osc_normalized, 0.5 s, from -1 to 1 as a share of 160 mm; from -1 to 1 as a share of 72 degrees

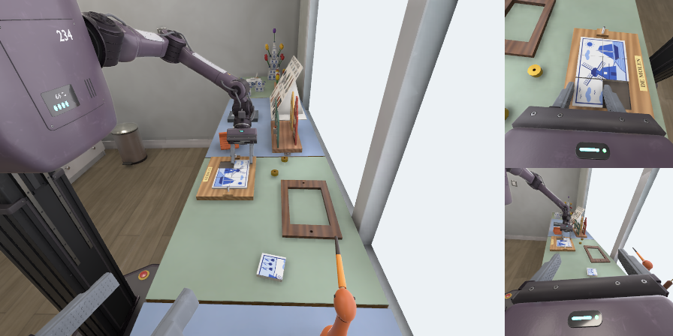R 364 -301 249, 33 94 -7, 91 -29 29, 110. L 399 315 35, 0 -72 -70, -100 0 -1, 56. Base. Camera 494 -423 482, -6 84 -54, 100 5 -4

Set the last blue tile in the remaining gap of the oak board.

[0.000, 0.000, 0.000, 0.000, 0.000, 0.000, -1.00, -0.003, -0.004, 0.050, 0.000, 0.000, 0.000, -0.27, 0.000, 0.000, 0.000]
